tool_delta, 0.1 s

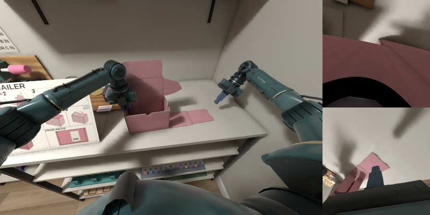R 323 387 494, -47 88 -10, 82 39 -41, 0. L -168 365 384, 0 100 0, 98 0 19, 9. Base. Head -15 41. Camera 1290, 0 66 75, 100 0 0

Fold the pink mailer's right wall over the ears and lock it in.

R500501501 L501496500495500500491 B500500500
